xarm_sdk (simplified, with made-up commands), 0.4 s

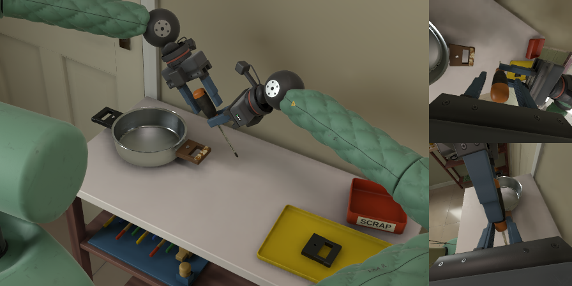R 755 71 176, -4 76 -65, 100 5 -1, 25. L 755 100 206, 3 -60 -80, 3 -80 60, 60. Base. Camera -202 -455 972, 68 38 -62, 51 -86 4
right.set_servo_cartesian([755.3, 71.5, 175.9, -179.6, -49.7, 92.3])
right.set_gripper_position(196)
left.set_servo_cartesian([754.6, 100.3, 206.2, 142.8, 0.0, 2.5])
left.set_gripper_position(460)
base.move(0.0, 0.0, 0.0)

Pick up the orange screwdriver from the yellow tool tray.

right.set_servo_cartesian([754.7, 71.5, 176.5, -179.5, -49.7, 92.3])
right.set_gripper_position(0)
left.set_servo_cartesian([754.1, 94.8, 199.0, 142.8, -0.2, 2.6])
base.move(0.2, 0.0, 0.0)
